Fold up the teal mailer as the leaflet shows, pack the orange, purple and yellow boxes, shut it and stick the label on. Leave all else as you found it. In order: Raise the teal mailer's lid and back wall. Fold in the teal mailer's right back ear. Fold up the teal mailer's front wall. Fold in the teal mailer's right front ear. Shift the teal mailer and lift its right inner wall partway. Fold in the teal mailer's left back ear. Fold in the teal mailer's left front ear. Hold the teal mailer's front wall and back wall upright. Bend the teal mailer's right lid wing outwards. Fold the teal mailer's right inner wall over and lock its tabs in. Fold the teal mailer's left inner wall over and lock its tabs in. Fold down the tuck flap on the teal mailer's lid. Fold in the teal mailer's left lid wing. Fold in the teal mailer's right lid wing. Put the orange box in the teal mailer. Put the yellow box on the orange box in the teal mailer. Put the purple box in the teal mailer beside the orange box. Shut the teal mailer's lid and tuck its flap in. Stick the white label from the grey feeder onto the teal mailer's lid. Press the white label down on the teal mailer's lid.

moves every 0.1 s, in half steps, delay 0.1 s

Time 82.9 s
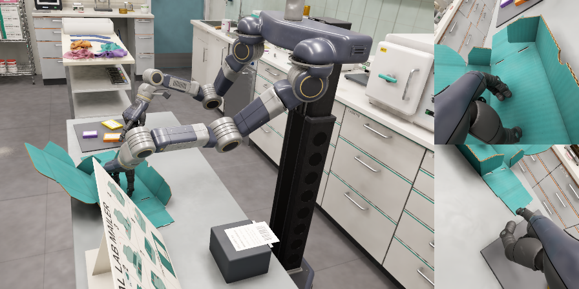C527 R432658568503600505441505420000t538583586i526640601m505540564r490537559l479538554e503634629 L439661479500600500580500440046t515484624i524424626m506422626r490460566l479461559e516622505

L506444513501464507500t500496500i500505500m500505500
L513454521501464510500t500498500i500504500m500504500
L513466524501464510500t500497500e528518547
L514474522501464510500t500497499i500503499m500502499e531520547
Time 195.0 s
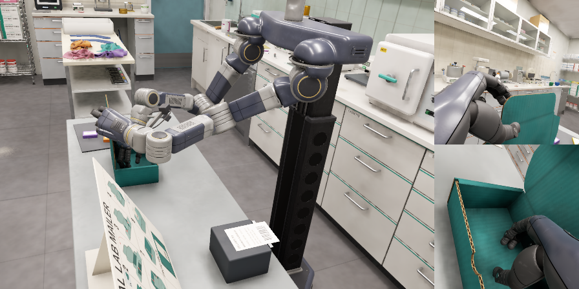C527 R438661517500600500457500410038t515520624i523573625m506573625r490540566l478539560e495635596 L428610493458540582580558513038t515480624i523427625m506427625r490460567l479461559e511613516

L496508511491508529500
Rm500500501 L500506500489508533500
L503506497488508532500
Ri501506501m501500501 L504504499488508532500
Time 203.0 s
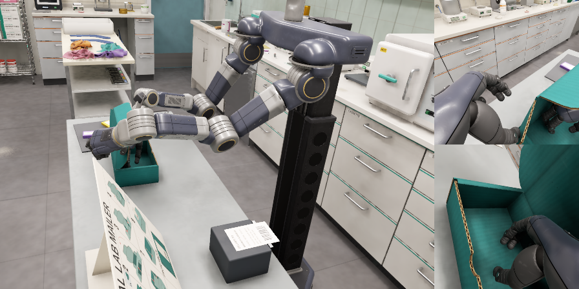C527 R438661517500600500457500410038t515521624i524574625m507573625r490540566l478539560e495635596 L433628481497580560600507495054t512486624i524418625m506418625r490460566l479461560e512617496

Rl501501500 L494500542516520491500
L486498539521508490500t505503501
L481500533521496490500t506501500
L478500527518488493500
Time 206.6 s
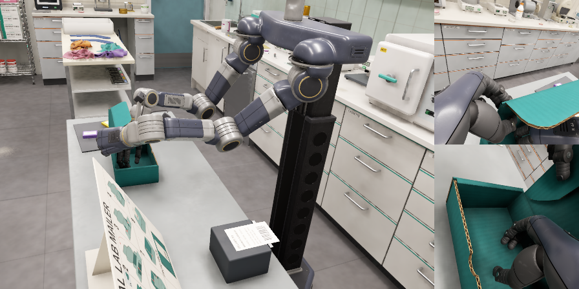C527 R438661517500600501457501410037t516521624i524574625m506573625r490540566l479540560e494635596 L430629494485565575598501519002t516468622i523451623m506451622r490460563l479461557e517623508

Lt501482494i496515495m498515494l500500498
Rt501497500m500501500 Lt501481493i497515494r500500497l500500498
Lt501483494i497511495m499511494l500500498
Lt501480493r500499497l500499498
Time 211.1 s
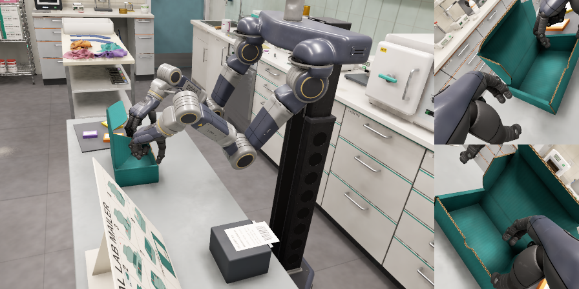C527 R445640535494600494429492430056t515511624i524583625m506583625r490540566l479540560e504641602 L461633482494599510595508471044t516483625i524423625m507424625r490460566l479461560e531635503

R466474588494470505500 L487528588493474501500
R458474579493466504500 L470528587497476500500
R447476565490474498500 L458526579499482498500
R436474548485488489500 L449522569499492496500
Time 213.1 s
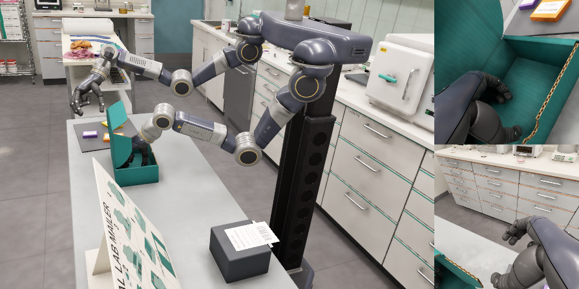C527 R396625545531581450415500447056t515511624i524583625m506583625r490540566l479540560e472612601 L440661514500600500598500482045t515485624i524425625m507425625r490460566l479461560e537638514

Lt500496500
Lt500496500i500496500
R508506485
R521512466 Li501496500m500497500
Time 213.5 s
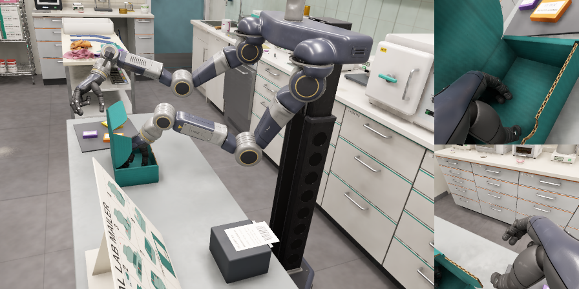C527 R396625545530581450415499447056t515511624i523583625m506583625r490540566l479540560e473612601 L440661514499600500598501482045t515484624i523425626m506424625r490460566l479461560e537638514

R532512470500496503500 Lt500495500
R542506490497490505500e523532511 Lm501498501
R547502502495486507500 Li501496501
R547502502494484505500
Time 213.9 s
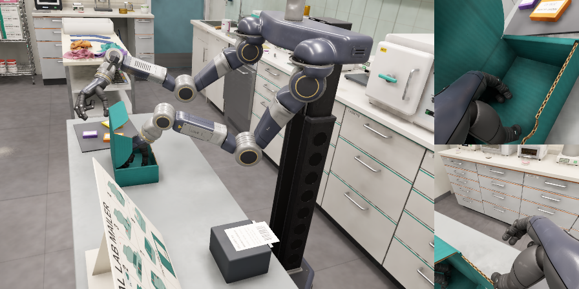C527 R403627540530581450417497445056t515512624i523583625m506583625r490540566l479540560e476618601 L440661514500600500598500482045t515484624i524424625m506423625r490460566l479461560e537638514

R543502494494478500500
R535504485496472493500 Lt499495500
R529502475497472487500t502497500 Li500495500
R523502469495476483500 Lm501499501
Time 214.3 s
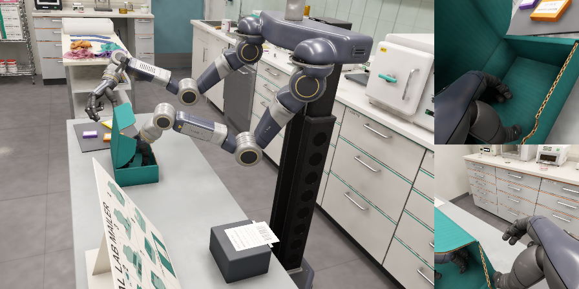C527 R412627539538580452427494432054t513513624i523583625m506583625r490540566l479540560e478621601 L440661514500600500598500482045t515484624i524424625m506423625r490460566l479461560e537638514

R518500466494484481500t504497500 Lt499494500
R512500463493492482500t505499500
R507500462491502484500t506500500
R498500464491512484500t506501501 Li500499500m500499501
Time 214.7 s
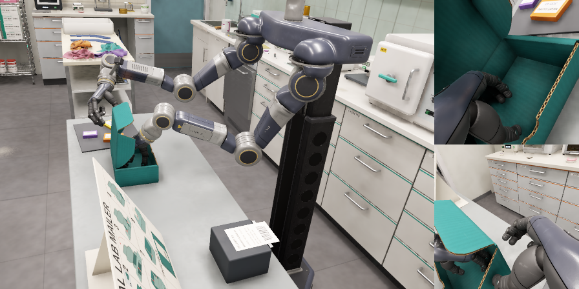C527 R417627533554571455436499423058t512509624i523583625m506583625r490540566l479540560e475616597 L440661514500600500598500483047t516484625i524422625m506423625r490460566l479461560e536638514

R498500473494512490500t506502501 Lt498493499
Rt506503501
R499502496499504498500t505504500 Li500500501
Rt504505500 Li500499501
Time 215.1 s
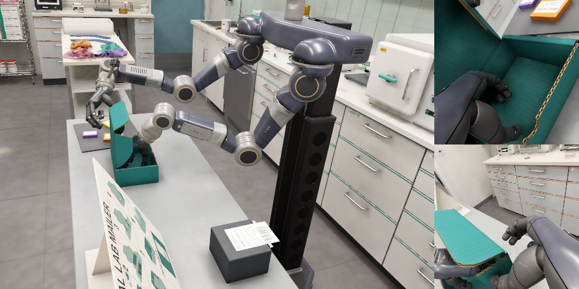C527 R417627528556565449432501426059t516508624i523583625m506583625r490540566l479540560e475616595 L440661514500600500598500482047t515484625i524421625m506423625r490460566l479461560e536638514

Rt503505500 Lt500493499i500502500m500502500r500500499l500500499
Rt502504500 Lt500489499i500505499m500505499r500500497l500500497
R500500497t501504500 Lt501488498l501500497
Lt501489499r500500497
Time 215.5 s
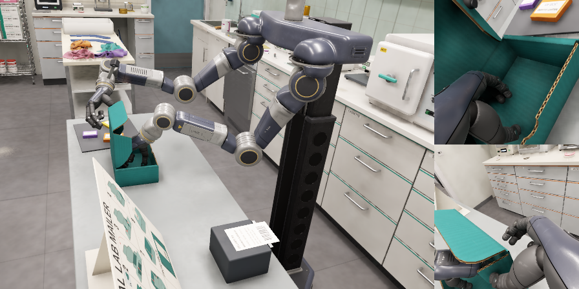C527 R417627528556564448432501427057t517511624i523583625m506583625r490540566l479540560e476616595 L440661514500600500598500482045t515483624i524422625m506425625r490460565l479461559e537638514

Rt500502500i500497500m500498500l500499500 Lt501493499i500503500m500499500r500500497l501499497
R502502499500510500500t499500500i500495500m500495500 Lt500495500
R503502500500522500500t498500500i500495500 Lt500496500i500502500m500498500r500500497
R504504502500528500500t499500500i500495500m500495500 Lt500497500m500498500r499499499l500500499
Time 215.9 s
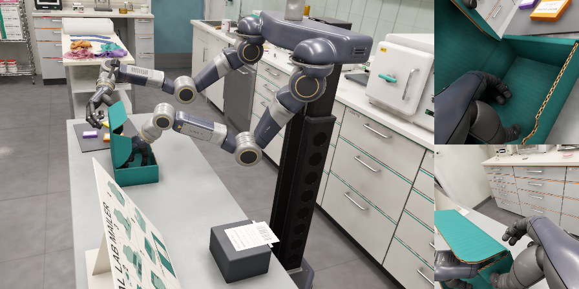C527 R417627528555565447430501429054t516511624i523580625m506581625r490540566l479539560e477618595 L440661514500600500598500482043t515483624i524423625m506427625r491460561l479460555e536638514

R505504503498530501500i500495500m500495500 Li500501500r499499500l500500501
R507504502498530501500m500495500 Lr500499502
R506504500500530500500i500496500m500495500 Lt500496500r500500502l500500502
R504504499500520500500i500496500m500495500 Lt501493500i500502500m500501500r500500501l500500501
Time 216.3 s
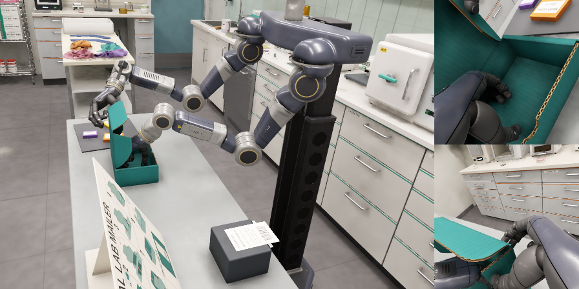C527 R417628528541564436416500446049t514510624i523574625m506574625r490540566l479539560e485627597 L440661514500600500598500482044t515483624i524423625m506425625r490459561l479460555e536638514

Ri500496500m500495500 Li500503500m500502500r500499498l500500499
R500502497i500496500m500495500 Lt501492499r500500497l500500498
Ri500496500m500495500 Lt500494499r500500497
Ri500496500m500495500 Lt500495499i499502500m500499500r500500499
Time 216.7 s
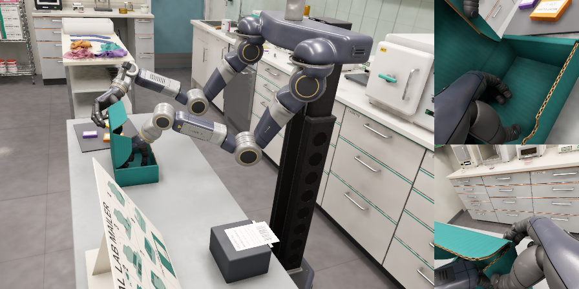C527 R417628528536564432412500453044t514510624i523569625m506568625r490540566l479539560e488630597 L440661514500600500598500482043t515483624i524423625m506427625r490459560l478460555e536638514

Ri500496500m500495500 Lt500496500
Ri500496500m500495500 Lt500497500i500501500r500500501l501500501
Ri500496500m500495500 Lt501496500r500500502
Ri500496500m500495500 Lt501494500i500502500r500500501
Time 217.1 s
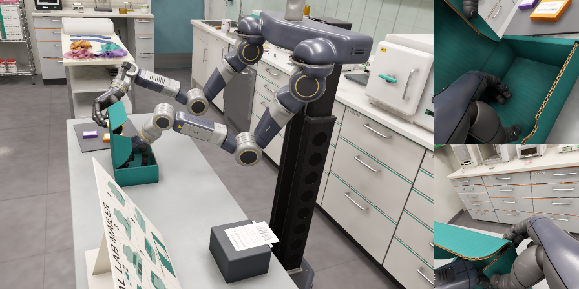C527 R417628528536564432412500453038t514510624i523564625m506562625r490540566l479539560e488630597 L440661514500600500598500482044t514483624i523423625m506426624r490459560l479460554e537638514

Ri500496500m500495500 Lt501493500i500503500m500501500
Ri500496500m500495500 Lt501492500r499499498l500499499
Ri500496500m500495500 Ll500499498
Ri500496500m500500499 Lt501494499
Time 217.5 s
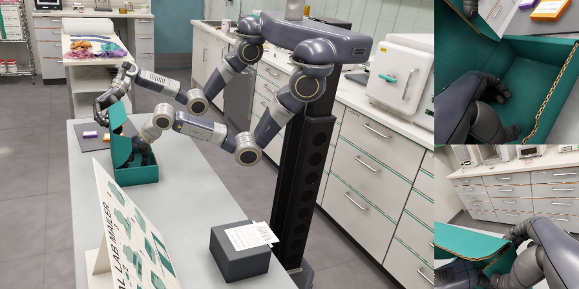C527 R417628528536564432412500453033t514510624i523560625m506557625r490540566l479539560e488630597 L440661514500600500598500482043t515483624i524423625m506426624r490459561l479460555e536638514

Ri500496500m500501499 Lt500495500i500502501m500499501
Ri500495500 Lt500496500r500500501l500501501
Rt501516499i499496498m500494498r500500499l500500499 Lt500497500i500501500m500498500r500501502
Rt503532495i498490495m499487495r500500497l500500498 Lm500498500r500501503l501501502
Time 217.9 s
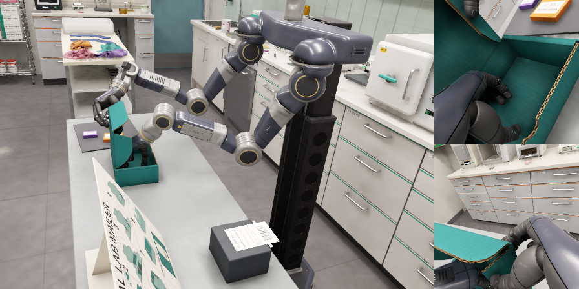C527 R417628528536564432412500453032t514509624i524556626m506556625r490540566l479539560e488630597 L440661514500600500598500482043t515483624i524423625m506427625r490458559l478459553e537638514

R500500497t504544488i496484492m498482491l501500497 Lt500498500l501501502
Ri496483491m498483490r500500497 Lr500500502l501500502
Rt502522492i496483494m498482491r500500497l501501497 Lt500496500i500502500
Rt500514496i498488496m498486494l500500498 Lt500494500m500501500r500500499
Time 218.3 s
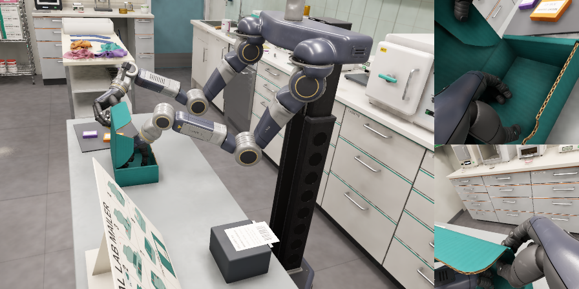C527 R417628528536564432412500453001t516532622i522549622m507548623r490540563l479539557e488630597 L440661514500600500598500482044t515483624i524423625m506426625r490459562l479460556e536638514

Rt500508498i498495498m499494497r500500499l500500499 Ll500500499
Rt500502499i498503499m501503499r500500502l500500502 Lr500500498l500500498
Rt500502499i498505500m501505500r500500502l500500502
Rt500500499i500505500m501505500 Lt500496500m500499500
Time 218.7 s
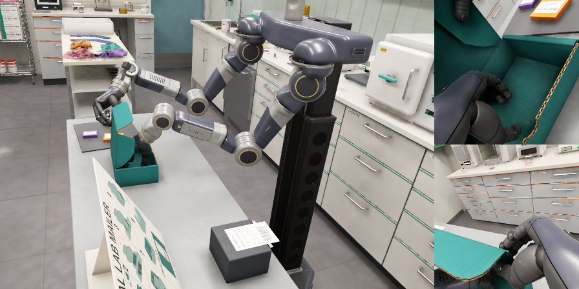C527 R417628528536564432412500453003t515529623i523547623m506547623r490540562l479539556e488630597 L440661514500600500598500482043t515483624i524423625m506427625r490459561l478460556e536638514

Rt500498500i500504500m500504500 Lt500497500
Rt500491500i501514500m501515500r500500501l500500501 Li500501500r500500501l501500501
Rt500483501i502524501m501521500r500500502l500500502 Lt500498500m500499500r500500502
Rt500481501i500524501m500522501 Lt500497500l500500502
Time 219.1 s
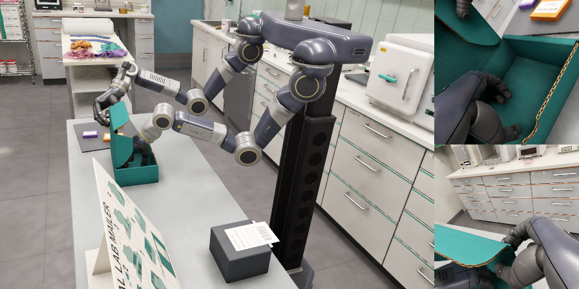C527 R417628528536564432412500453016t515525623i523556623m507556623r490540563l479539557e488630597 L440661514500600500598500482043t515483624i524423625m506426625r490459561l478460555e536638514

Rt500484500i500512501m499512501r500500502 Lt500496500i500502500l500500501
Rt501490500i500502501 Lt500494499i499503500m500501500r500500499l500500499
Rm499501501 Lt500493499r500499498
Rt501499500 Lr500500497l501499498
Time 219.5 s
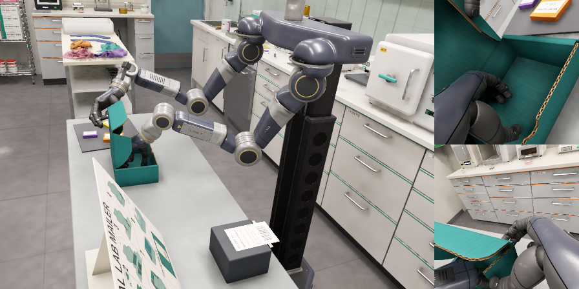C527 R417628528536564432412500453058t515504624i524577625m507576624r490540566l478539559e488630597 L440661514500600500598500482044t515483624i524423625m506425624r490459562l478460556e536638514

R500500500500492500500t500502500 Lm500501500r500499498l501499498
R499500498500480500500t500504500 Lt501493500r500499498l500499498
R497498500502472499500t500505501
R498496501502468499500t500505501 Lt501494500
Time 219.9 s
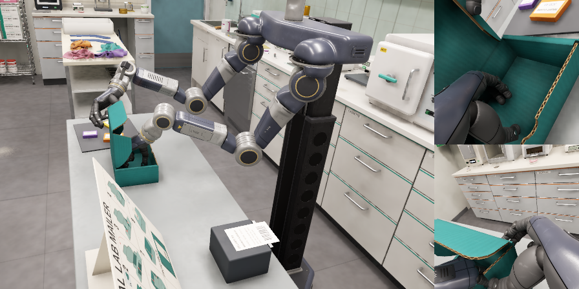C527 R418628528540564435415500447057t515504624i524576625m506577625r490540566l478539559e486628597 L440661514500600500598500482043t514483624i523423625m506427624r490458559l479459554e537638514

R498496504503468500500t500505501 Lt501495500i500502500m500499500r500500501l501500501
R497498508504470505500t500504500 Lt501496500l501501501
R494496524508476509500t500503500 Lt501497500m500498500r500501502l501501502
R489496545512482514500 Lr500501502l500501502
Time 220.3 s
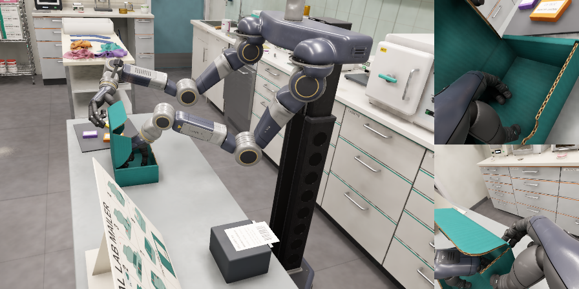C527 R417627530554566448430500428052t515509625i524576625m506577625r490540566l478539559e477619596 L440661514500600500598500482043t515483624i524423625m506426624r490458559l479459554e536638514

R480498562512494516500t500502500 Lt500496500
R474498576512510514500t500503500 Lt501494500i500503500m500501500
R480500560508512509500t500505500 Lt501492499i500504500m500502500r500499498l500499498
R491500526504506505500t500505500 Lt501491499m500503500
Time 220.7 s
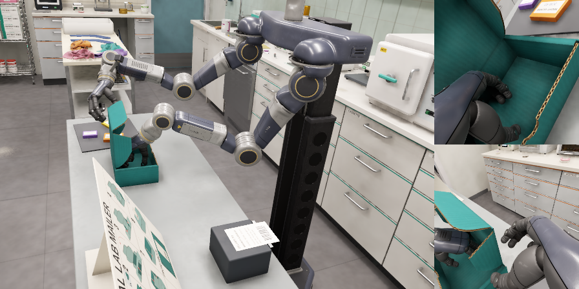C527 R413627543549575456433500426049t515512625i524576625m506577625r490540566l478539559e475616602 L440661514500600500598500482044t515483624i524423625m506425624r490459561l479460556e536638514

Rt500504500 Lr500500497
Lt501493500i500503500m500500501r500499498l500499498
Lt500495500m500498500r500500499l500500499
Lt500496500i499502500m500498500r500500501l501500500
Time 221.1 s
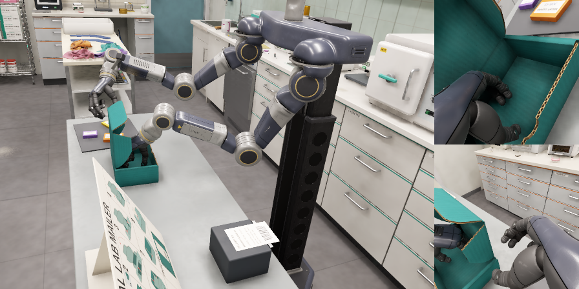C527 R412627547546577456431500427045t515517625i524576625m506577625r490540566l478539559e475616603 L440661514500600500598500482042t515482624i524423625m506428625r490458558l478459553e537638514

Lt500497500r500501502l501501502
R499502496 Li500501500m500499500r500501503l501501503
Lt501498500
Lr500500502
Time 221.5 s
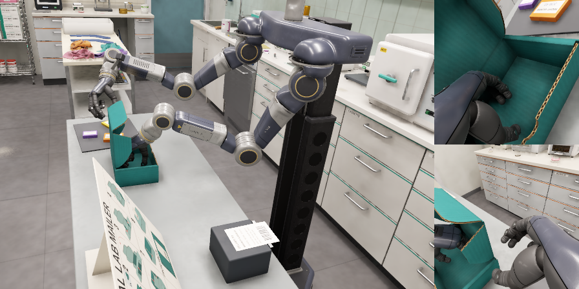C527 R412627546546577456431500427044t515517625i524576625m506577625r490540566l478539559e475616603 L440661514500600500598500482043t515483624i524423625m506426625r490459561l479460555e536638514

Lt500496500l500500501
Lt500494500i500503500m500501500r499500500
Lt501492499r499500498l500499498
Lm500502500r500500497 B500499501
R502500499 L507526496499502498500m500501500 B500498502
Lt500494500r500499498l500500498 B500497503
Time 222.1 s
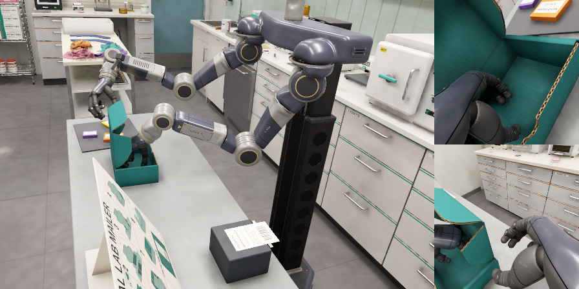C527 R412627546546577456431500427044t515517625i524576625m506577625r490540566l478539559e475616603 L440661514500600500598500482043t515483624i524423625m506427624r490459560l479459554e536638514

R501500502500502500500 L507526496499502496500t500495500i499502500m500499500r500499499l500500499 B500495504
R503500500 Lt500496500m500498500r500500501l500500501 B499493506
R503502500500504500500 L507526496499504498500t500497500r500501502l501501502 B499492507
R504500502 L509526495i500501501m500498501r500501503l501501502 B499492507
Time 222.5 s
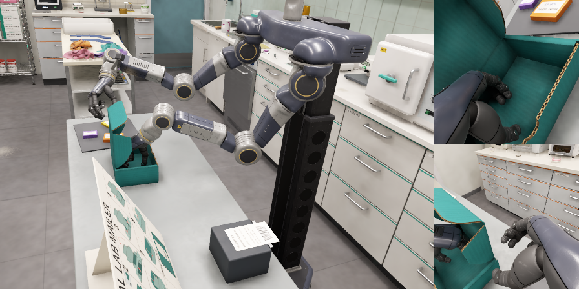C527 R412627546546577456432500427044t515517625i524576625m506577625r490540566l478539559e474617604 L440661514500600501598500482043t515483624i524423625m506426624r490458559l478459554e536638515

R504500502500504500500 L508526493499504498500t501496500 B500491508
R504500499500504500500e505506509 L508526493500504497500t501493500i500503500m500501500r500499500 B499489510
R504500499500504500500 L508526493499504496500t500494500r500499499l500499499 B499488511
R504500502500504500500 L506526495497506497500t500495500i500502500 B499487511
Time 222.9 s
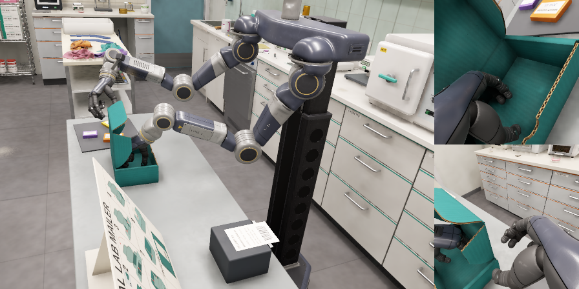C527 R412627546546577456431500427044t515517625i524576625m506577625r490540566l478539559e473619606 L440661514500600501598500482043t515483624i524423625m506426625r490459561l479460555e536638518

R506502500500504500500 L508526493497506497500t500496500i500502500m500499500 B499486512
R506502500500506500500 L508526493500506497500t500497500i500501500r500501501l500501501 B499486513
R506500500500506500500 L508526493500506497500 B499485513
R507500499502506499500 L508526493499506498500t500498500r500501502l500501502 B499484513
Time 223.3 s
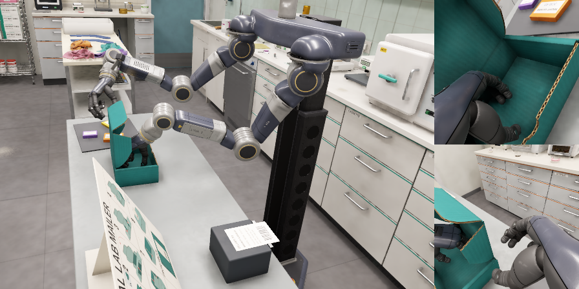C527 R411627547546577456431499427044t515517625i524576625m506577625r490540566l478539559e472621609 L440661514500600500598500482044t515483624i524423625m506425625r490459561l479460555e535637521

R507500502502506499500 L506526495499506498500t500496500 B499484514
R507500502500504500500 L507526496500506497500t500495500i500502500m500501500l501500500 B499484514
R507500499500504500500 L508526493500506497500t501493500r500499498l501499499 B499484514
R506500500500506500500 L508526493499508498500t501492499i500503500m500502500l501499498 B499483514
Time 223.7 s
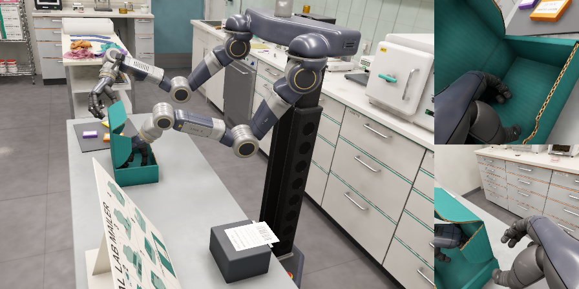C527 R412627547546577456432500427044t515517625i524576625m506577625r490540566l478539559e470623612 L440661514500600500598500482044t515483624i524424625m506425625r490460562l479461556e534637526

R507500502500506500500 L507526496499508498500i500502500r500500497 B499483514
R507500502500506500500 L507526496500506497500t500493499r499499498l500499498 B499484515
R506502500500506500500 L506526498500506497500t500494500i500501500m500499500l500500499 B499484514
R507500499500506500500 L507526496500506497500t501495500r500500501 B499484513
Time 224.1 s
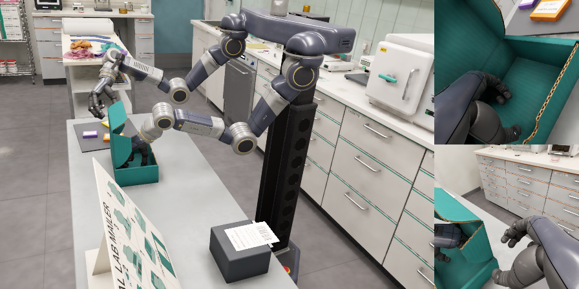C527 R411627547546577456431500427044t515517625i524576625m506577625r490540566l478539559e467625615 L440661514500600500598500482043t515484624i524424625m506427625r490458559l479459554e533636530

R506500500 L507526496500506497500t501496500i500500501m500498500l500501502 B499485513
R506500500500504500500 L506526498499506498500t501496500r500501502 B499486513
R506500500500506500500 L507526496499506498500t501495500 B499486512
R506500500 L507526496500506497500t501493500 B499487511
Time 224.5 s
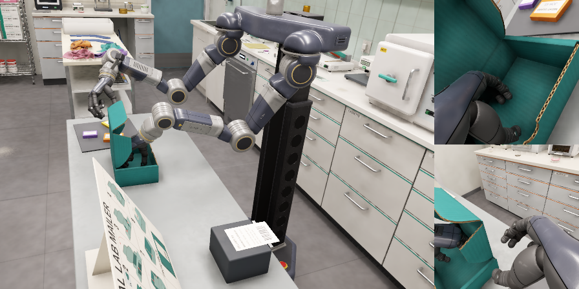C527 R411627547546577456431500427044t515517625i524576625m506577625r490540566l478539559e465627618 L439661514500600500598500482045t514485624i523425625m506425624r490459561l478460555e531636534

R506500500500504500500 L507526499500506497500t501492499i500501500m500501500r500499499l501500499 B499488511
R504502499500504500500 L507526499500504497500 B499489510
R504500499500504500500 L509526498500504497500r500499498 B499490509
R504500499 L507526499500504497500t501493500i500501500 B500491508
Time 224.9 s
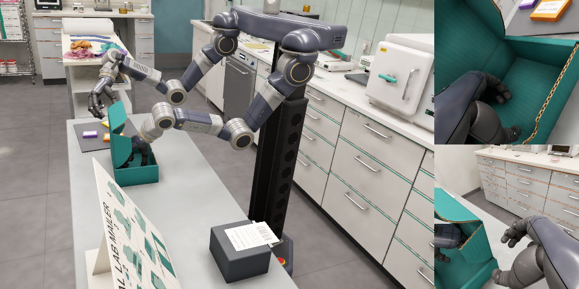C527 R411627547546577456431499427044t515517625i524576625m506577625r490540566l478539559e463629620 L440661514500600500598500482044t514484624i523425625m506426624r490458560l479460555e530636537

R504500499500502500500 L507526499500504497500 B500492506
L507526499500504497500 B500494505
R503500500500502500500 B499495505
B499496504
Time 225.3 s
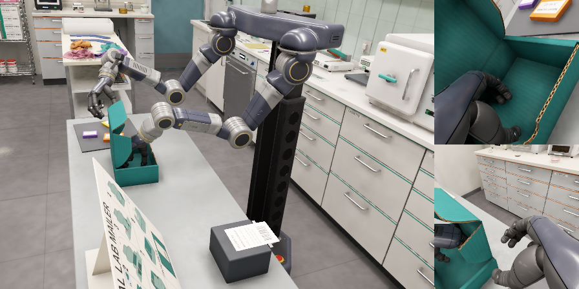C527 R411627547546577456432499427044t515517625i524576625m506577625r490540566l478539559e462630621 L439661514500600500598500482044t514485624i523425625m506426624r490458560l479460554e529635539

L508526501
Lt501494500i500500501
Lr500500501
Lm500499501
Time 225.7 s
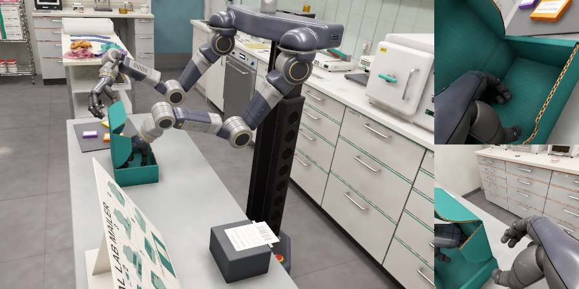C527 R411627547546577456431499427044t515517625i524576625m506577625r490540566l478539559e462630621 L440661514500600500598500483044t514484624i523425625m506426624r490458560l479460554e529635540

L507526502500502497500t501495500r500501502l500500501
Lt501496500i501499500
Lm500499500r500501502l500500502
Lt501496500
Lt501497500r500500502l500500502
